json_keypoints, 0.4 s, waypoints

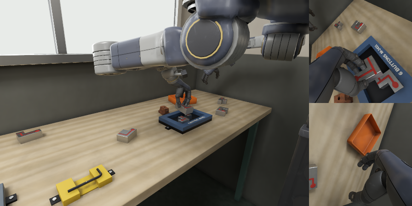R 514 -521 166, 22 -60 -76, 52 74 -43, 63, tips 15 8 125, 24 85 126, 6 85 126, -10 40 66, -22 39 60. L 416 -116 99, 0 1 -100, 11 99 1, 19, tips 15 -29 124, 25 -63 125, 3 -63 125, -10 -43 56, -22 -42 51. Base. Camera -105 518 377, 72 -62 -32, -65 -76 2
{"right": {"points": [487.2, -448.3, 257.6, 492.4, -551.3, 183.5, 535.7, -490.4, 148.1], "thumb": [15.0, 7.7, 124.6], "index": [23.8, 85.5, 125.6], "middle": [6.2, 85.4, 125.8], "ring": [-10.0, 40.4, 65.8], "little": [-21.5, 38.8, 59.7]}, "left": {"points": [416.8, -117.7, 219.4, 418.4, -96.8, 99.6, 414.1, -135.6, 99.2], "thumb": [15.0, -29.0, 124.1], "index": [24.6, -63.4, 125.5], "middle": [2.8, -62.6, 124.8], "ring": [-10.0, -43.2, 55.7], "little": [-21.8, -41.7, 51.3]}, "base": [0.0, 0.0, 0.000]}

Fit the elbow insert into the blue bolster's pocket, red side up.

{"right": {"points": [486.8, -448.2, 257.7, 492.0, -551.2, 183.7, 535.4, -490.2, 148.2], "thumb": [14.9, 7.9, 124.7], "index": [23.8, 85.3, 125.6], "middle": [6.2, 85.2, 125.8], "ring": [-10.0, 40.4, 64.9], "little": [-21.3, 38.7, 59.7]}, "left": {"points": [427.9, -175.3, 207.7, 427.9, -163.3, 87.7, 428.0, -187.5, 87.7], "thumb": [17.9, -68.0, 105.1], "index": [20.6, -40.4, 115.5], "middle": [4.7, -43.3, 115.2], "ring": [-10.1, -43.5, 55.5], "little": [-21.1, -40.8, 51.9]}, "base": [0.0, 0.1, 0.000]}
